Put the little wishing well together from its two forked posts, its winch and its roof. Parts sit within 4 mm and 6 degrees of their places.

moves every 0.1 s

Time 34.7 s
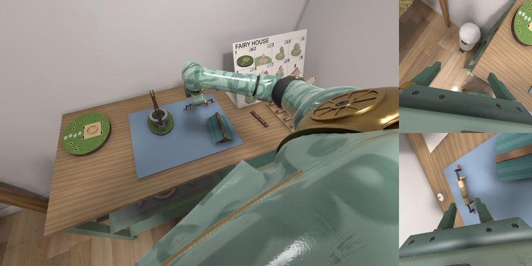C554 R496627394505588547524544414044e562574342 L364608255470589534574499568110e388571165

R501511517495490491500
R501506508498494496500
hold
hold
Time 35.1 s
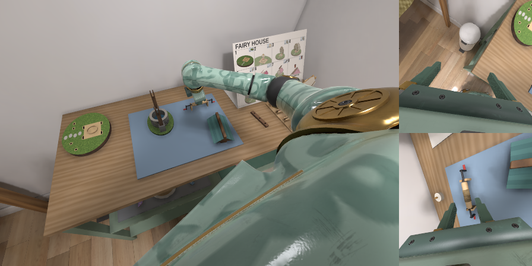C554 R496629398507589544533540414044e558574343 L364608255470589534574499568110e388571165

hold
R500505501
R501511504500501499500
R502519507
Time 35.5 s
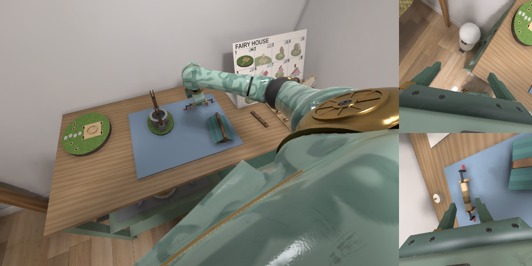C554 R496632399508589544532540414044e557575342 L364608255470589534574499568110e388571165

R502524509
R502525510
R502521510
R502514507
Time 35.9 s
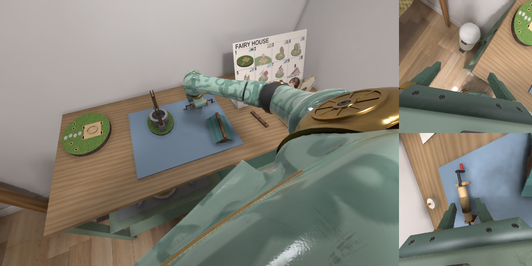C554 R497642403508589544532540414044e554578341 L364608255470589534574499567110e388571165

R501507503
R500503501
hold
hold
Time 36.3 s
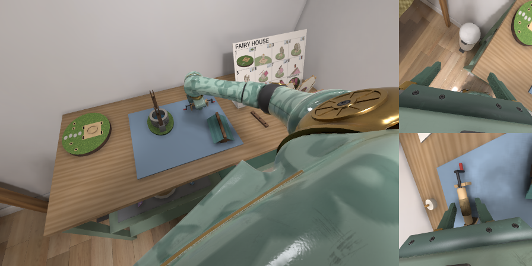C554 R497643404508589544532540414044e553579341 L364608255470589534574499568110e388571165

R501499500500500500460
R501499500500500500460
R500499500500500500460
R500499499500500500483
hold
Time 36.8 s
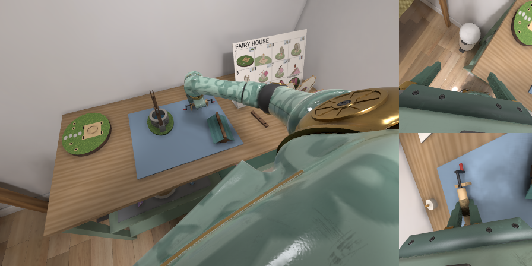C554 R497643404508589544532540414016e553578341 L364608255470589534574499568110e388571165

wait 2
R500500500
R500497500
R500492500
R499484497499499500500
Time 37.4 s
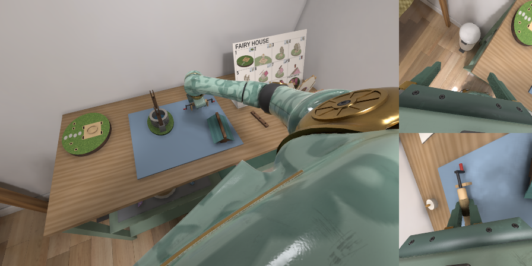C554 R497642404508589544532540414016e553578341 L364608255470589534574499568110e388571165

R497476492498495500500
R493467485497489501500
R487462476496482501500
R482460468495475501500
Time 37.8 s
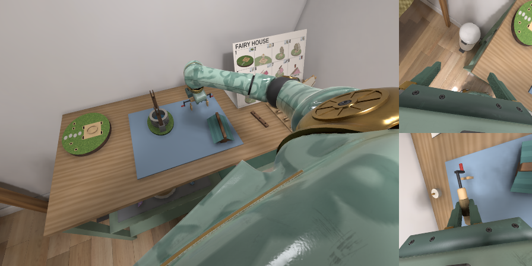C554 R494629397501591542545537419016e559573343 L364608255470589534574499567110e388571165

R477461464494469502500
R473463465494466503500
R469466468496465503500
R465470473498464505500
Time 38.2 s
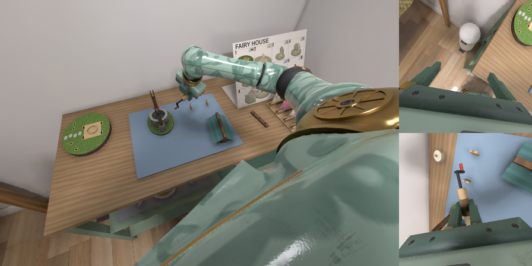C554 R483614384480593531576535445016e563568344 L364608255470589534574499568110e388571165

R462475478499464506500
R459479484501465507500
R457485490503466508500
R456490495504467509500
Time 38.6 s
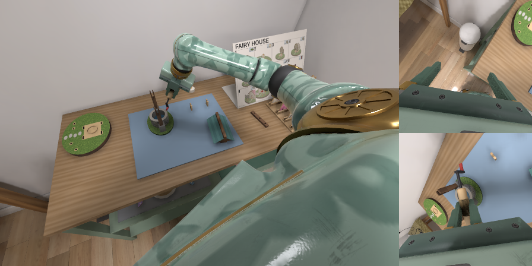C554 R468606377461590518589541483016e557568346 L364608255470589534574499568110e388571165

R457496499505470510500
R463502501505475509500
R473508502505482507500
R484511502503490505500
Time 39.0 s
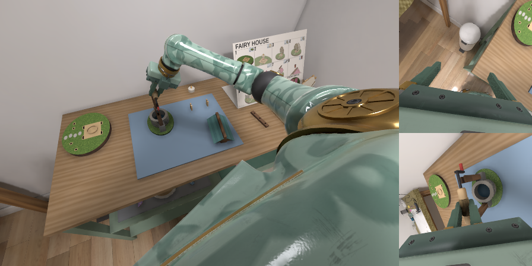C554 R451606377445583504581553525016e546573345 L364608255470589534574499568110e388571165

R494511501501496502500
R499507500
R501503500
hold
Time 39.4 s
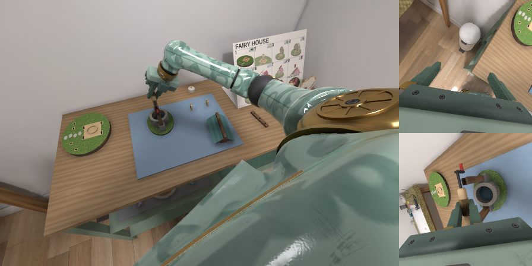C554 R449609377443582502579554528016e545575344 L364608255470589534574499568110e388571165

hold
R500502499501500501500
R500504498
R501507498
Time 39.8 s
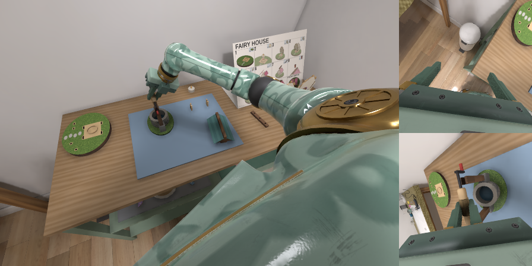C554 R449610377442582503579555529016e545575344 L364608255470589534574499568110e388571165

R501508499
R500509499
R500508499
R500506499
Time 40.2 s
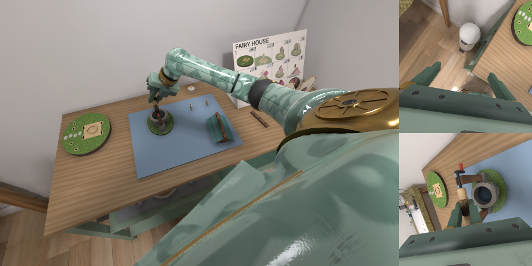C554 R449614376442582503579555529016e546577343 L364608255470589534574499568110e388571165

R500504500
hold
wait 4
R501499499
hold
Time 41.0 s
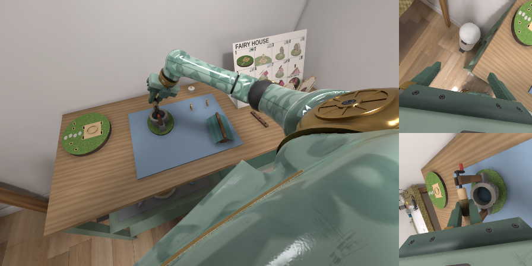C554 R449615376442582503579555529016e546577343 L364608255470589534574499568110e388571165

hold
R500499500
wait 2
R500501500
R500504500
R501508499
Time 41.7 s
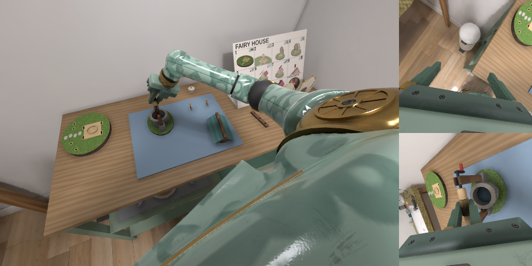C554 R449615376442582503579555529016e545578342 L364608255470589534574499568110e388571165

R501510499500501500500
R501511500
R500510500
R500507500
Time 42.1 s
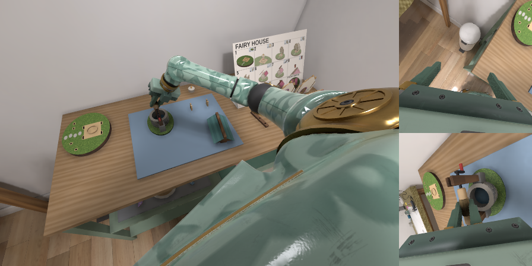C554 R449620376442582504579555528016e545579341 L364608255470589534574499568110e388571165

R500504500500501500527
hold
hold
hold
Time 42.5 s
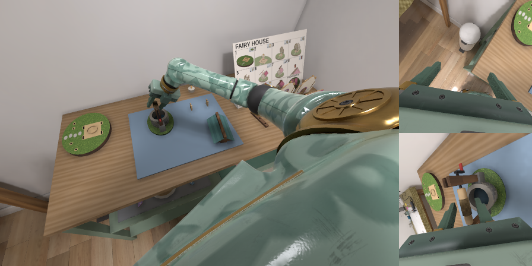C554 R449621376442582504579555527043e545580341 L364608255470589534574499568110e388571165

hold
hold
R503496500
R506491499
R511484498
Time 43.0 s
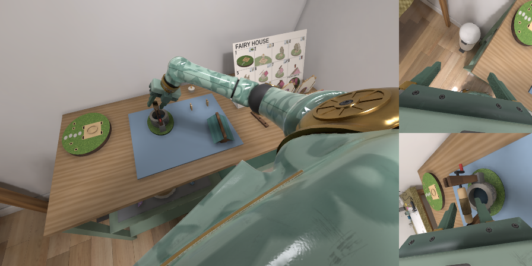C554 R450620376442582504579555527043e547579341 L364608255470589534574499567110e388571165

R517481497501500499500
R526483496502501497500
R534489493504502495497
R543498489505503492500
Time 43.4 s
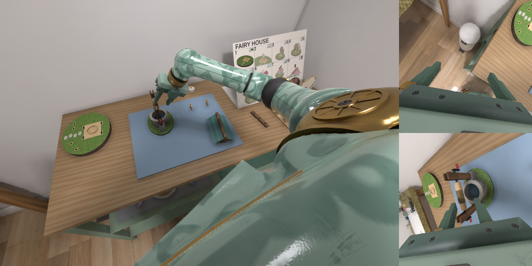C554 R460613374446584508582551528040e557575342 L364608255470589534574499567110e388571165

R551504486506504490500
R555508485507504488500
R556510484508504487500
R556510485508504487500
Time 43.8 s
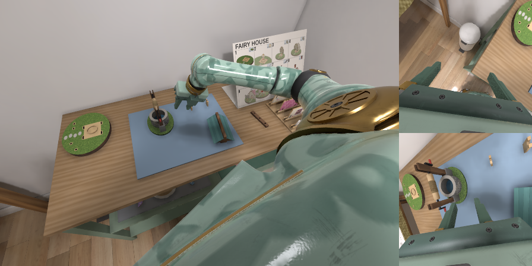C554 R482616368460590520590534527040e575567340 L364608255470589534574499567110e388571165

R556509485507504487497
R557509484507505487500
R556509484508505488500
R552508486507504488500
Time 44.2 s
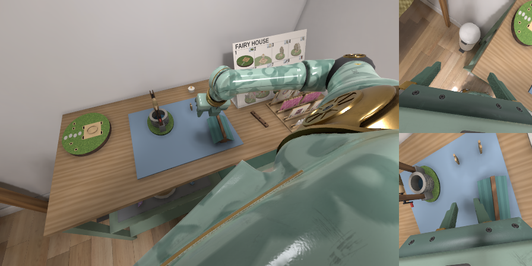C554 R503619363476592531596517524037e588555336 L364608255470589534574499567110e388571165

R548507487506504489500
R535506490504503492500
R523504494503502495500
R511502497501501497500
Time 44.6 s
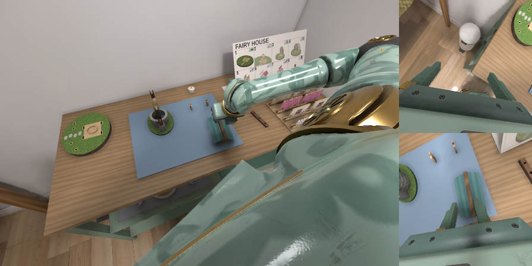C554 R521622358490591539598502520037e594545334 L364608255470589534574499567110e388571165

R504500499
hold
hold
R500505502
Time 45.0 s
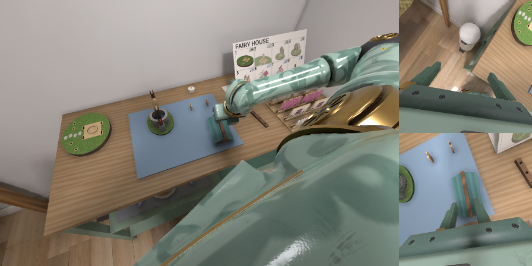C554 R522622357492592539598501519037e594545333 L364608255470589534574499567110e388571165

R500511505500500499500
R500519508
R500525511
R500525511
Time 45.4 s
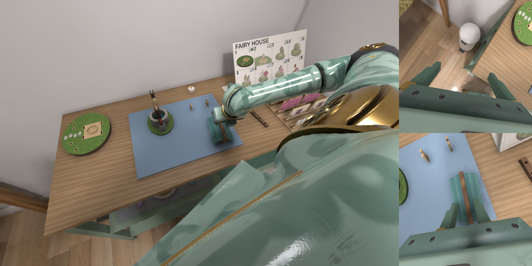C554 R522630361492592539598500519037e592551334 L364608255470589534574499567110e388571165

R499521509500501500500
R499515506
R499509503
R500503501
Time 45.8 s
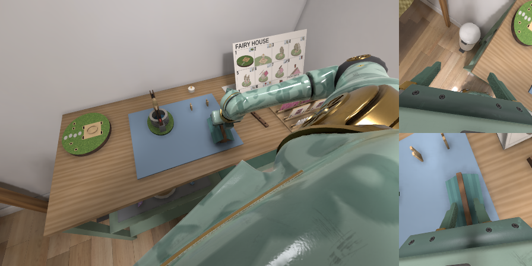C554 R521637364493592539598500518037e591556334 L364608255470589534574499567110e388571165

hold
hold
R500499500500500500462
hold
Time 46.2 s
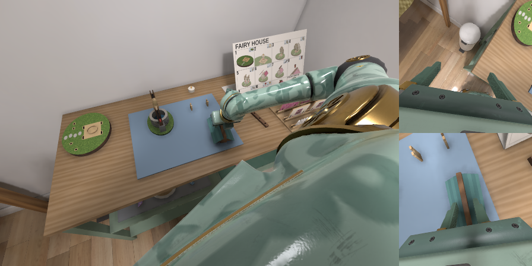C554 R521637364493592539598500518020e591556334 L364608255470589534574499568110e388571165

hold
hold
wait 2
R500496500
R499490500
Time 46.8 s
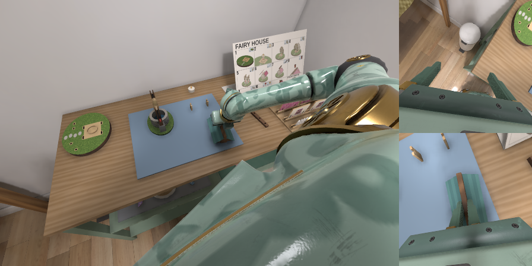C554 R521636364493592539598500518011e591555334 L364608255470589534574499568110e388571165

R494480501500499500500
R487471502
R477465505500498500500
R466463507500498500500
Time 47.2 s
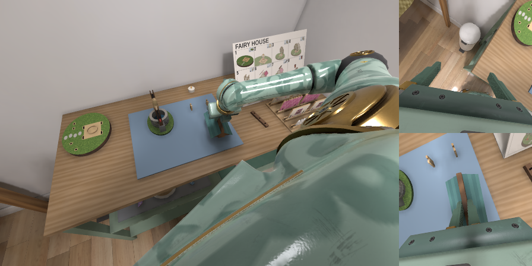C554 R516625365492592539598500520011e589554335 L364608255470589534574499568110e388571165

R458464508500498500500
R453464509500497500500
R450466509500497500500
R450468509501497500500
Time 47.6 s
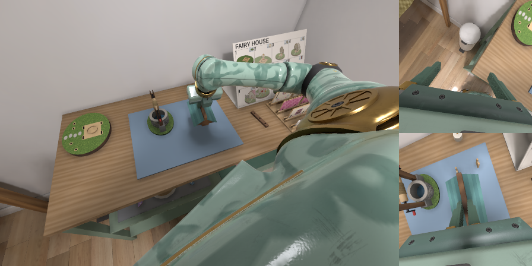C554 R497610369491592538597500524011e574565342 L364608255470589534574499568110e388571165

R449470509501497500500
R447471510500496501500
R445474510500496501500
R445477510501496501500
